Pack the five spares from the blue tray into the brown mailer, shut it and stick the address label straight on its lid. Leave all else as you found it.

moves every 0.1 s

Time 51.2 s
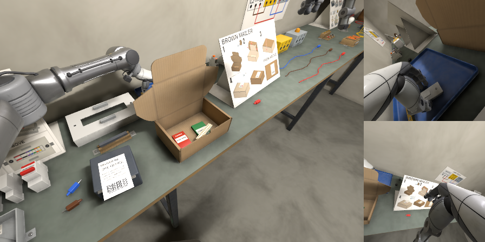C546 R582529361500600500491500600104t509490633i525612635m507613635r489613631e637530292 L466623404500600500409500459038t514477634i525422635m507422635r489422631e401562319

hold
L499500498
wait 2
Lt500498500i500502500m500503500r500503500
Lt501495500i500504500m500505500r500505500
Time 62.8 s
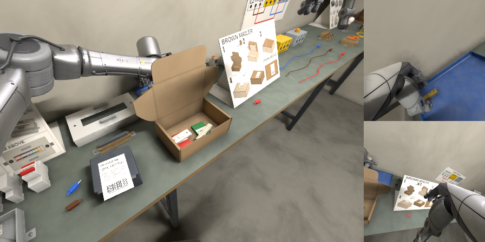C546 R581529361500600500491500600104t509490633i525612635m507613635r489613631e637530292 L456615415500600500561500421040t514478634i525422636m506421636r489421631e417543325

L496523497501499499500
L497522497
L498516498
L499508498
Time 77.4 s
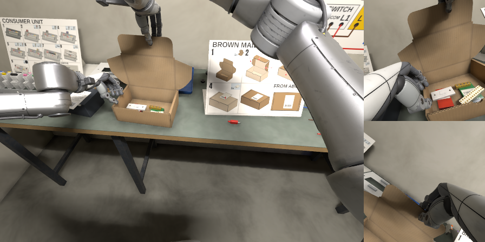C546 R471557400502597524508476597000t517541634i529554636m506555634r488553631e551527337 L434605379535593514497516401030t515473634i525426636m506426636r488426631e359542281

R501504495518500499500t501526489i493485494m500496498
R500506496518500498500t501527489
R501509497518500498500t501526489i492484493
R501511498518500498500t501526489i493482491
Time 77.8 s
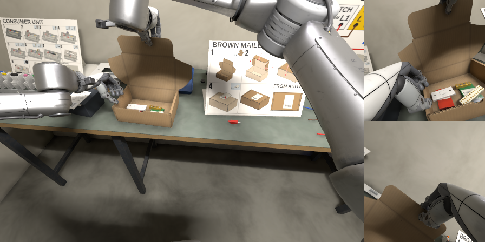C546 R471557400504587548508451587000t517542633i526556636m506556635r488555632e554527337 L434605379535593514497516401030t515472634i525426636m506426636r488426631e359542282

R502513500518500498500t501525489i494481491e498497499
R502516500518500498500t501524489r501494497e494493498
R501518500518500498500t501524490i492482492m499494497e490494498
R501519500518500498500t501523490i492481491e486496498
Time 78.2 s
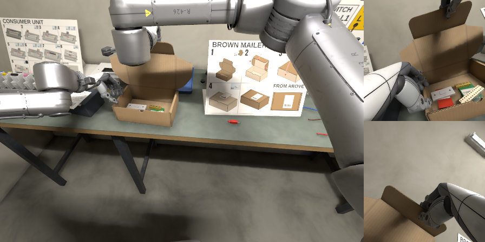C546 R471561400506571570506430571000t517543633i527557636m506556635r489555632e553523336 L434604380535593514497516401030t515472634i525426636m506426636r488426631e359542282

R501519500518500498500t501523490i493480491e481497498
R501517499518500498500t501523490r500494497e475494496
R501517499518501498500t501524490e465489492
R501518499518501498500t501524490r500495498e454487488
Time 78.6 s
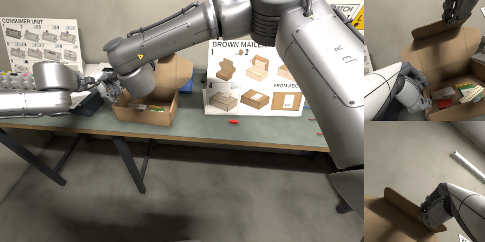C546 R471566400507550586504413550000t517542633i525556636m506556635r489555631e543518334 L434604379535593514497516401029t515472634i525426636m506426636r488426631e359541281

R502518500518501498500t501524490e448492486
R502520500518501498500t501525489m500495497r500496498e446503486
R502521500518501499500t501525489e449517488
R502521500516501499500t501525489e457524490
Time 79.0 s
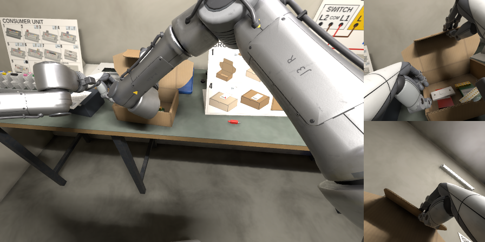C546 R471573401508525596502403525000t517542634i525556636m506556634r488555631e523518328 L434604379535593514497516401029t515472634i525426636m506426636r488426631e359541282

R502518500512501499500t501525489e468525493
R501511499507501500500t501526489e482517496
R501505499502501500500t501526489r500496498 Lt500502501
Rt501526489
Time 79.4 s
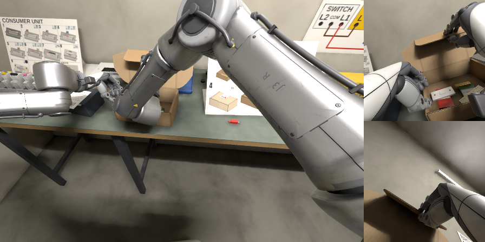C546 R471576401508516598501401516000t517541634i525556636m506557635r488555631e514524326 L434604379535593514497516401029t515472634i525426636m506426636r488426631e359541281

Rt501526489
Rt500526489r501497499
Rt500526489m500494498 Lt500501500
Rt500526489 L502500500
Rt500526489
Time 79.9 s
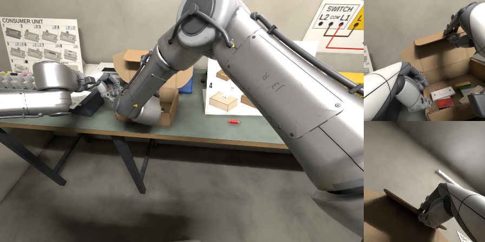C546 R471576401508516598501401515000t517541634i525556636m506557635r489556631e514524326 L434604379535593514497516401030t515473635i525426636m506426636r488426631e359541282

Rt500526489
Rt500526489
Rt500526489
Rt500526489
R501499498496500501500t500514495i498490496m500497499r500498499e501495499
R501492496492500501500t500499500i500499500m500499500r500499500e499481494
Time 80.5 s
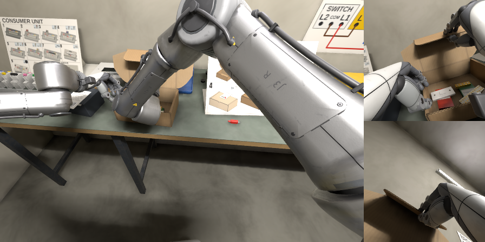C546 R471575400508518598502402518000t517541634i525556636m506557635r489556631e514523325 L434604379535593514497516401030t515473635i525426636m506426636r488426631e359542282

R501486494489500501500i500501500m500501500r500501500e501471491 Lt500500499
R501482492488501501500
R501481491487501501500t500500499i499501500m500502500r500502500
R501481490485500502500t500500499i500504500m500502500r500502500
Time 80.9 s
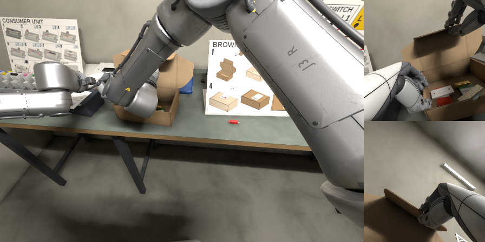C546 R471569397508535593503406535003t517538634i524556636m506558635r489557631e517510322 L434605379535593514497516401030t515473634i525426636m506426636r488426631e359542281

R501483489486500502500t499496499i500507499m500505500r500506500 L500491500
R500486490488500501500t499492500i501515499m500508500r500510500 L497478501t500499501
R502486485491500501500t498489500i500519497m500511500r500510500 L492466506499500498500
R505483475t498491500i500514499m501511500r500511500 L487460514498499496500
